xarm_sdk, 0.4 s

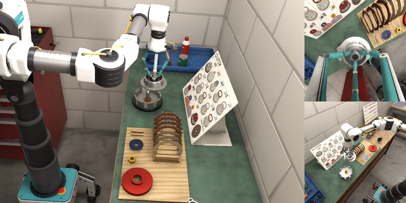R 564 128 240, 0 0 -100, -87 -49 1, 28, tips 0 -20 198, 17 11 198, -19 11 199. Base. Camera 531 -932 977, 2 77 -64, 100 2 7
arm.set_servo_cartesian([564.4, 128.2, 239.6, 179.7, 0.0, -60.9])
arm.set_gripper_position(137)
arm.move_thumb(0.0, -19.8, 197.9)
arm.move_index(16.7, 11.4, 198.4)
arm.move_middle(-18.6, 10.5, 199.2)
base.move(0.0, 0.0, 0.0)

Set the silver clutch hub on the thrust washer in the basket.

arm.set_servo_cartesian([545.3, 209.3, 172.0, 179.8, 0.1, -55.3])
arm.set_gripper_position(153)
arm.move_thumb(0.0, 10.7, 185.7)
arm.move_index(-22.3, -14.6, 176.3)
arm.move_middle(25.4, -13.5, 175.2)
base.move(0.0, -0.1, 0.0)
